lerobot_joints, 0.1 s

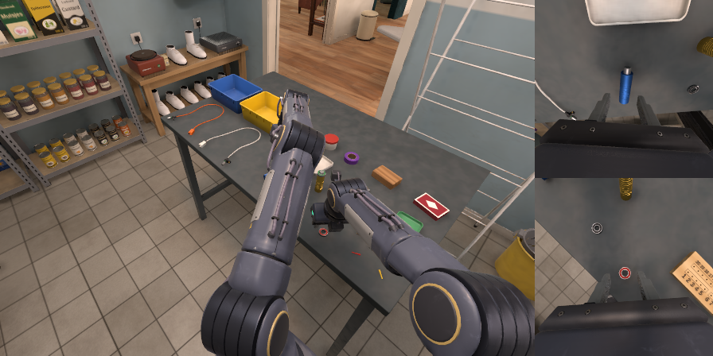R joints -54 80 6 51 -22 48 8, 407 362 860, 17 28 -95, 87 -50 0, 48. L joints 32 59 -42 35 11 85 125, 435 654 872, -25 2 -97, -6 -100 0, 48. Torso joints 497. Camera 17 72 1513, 38 59 -71, 84 -54 0
{"right_j1.pos": -54.3, "right_j2.pos": 80.2, "right_j3.pos": 6.4, "right_j4.pos": 51.3, "right_j5.pos": -22.0, "right_j6.pos": 47.8, "right_j7.pos": 8.4, "right_grip.pos": 43, "left_j1.pos": 31.6, "left_j2.pos": 59.2, "left_j3.pos": -42.5, "left_j4.pos": 34.6, "left_j5.pos": 11.3, "left_j6.pos": 85.4, "left_j7.pos": 125.0, "left_grip.pos": 43, "t1.pos": 497.2}

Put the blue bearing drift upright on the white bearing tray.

{"right_j1.pos": -54.2, "right_j2.pos": 81.4, "right_j3.pos": 6.3, "right_j4.pos": 50.6, "right_j5.pos": -22.1, "right_j6.pos": 47.3, "right_j7.pos": 8.3, "right_grip.pos": 43, "left_j1.pos": 30.8, "left_j2.pos": 59.1, "left_j3.pos": -42.3, "left_j4.pos": 37.4, "left_j5.pos": 10.9, "left_j6.pos": 82.8, "left_j7.pos": 123.6, "left_grip.pos": 43, "t1.pos": 497.2}
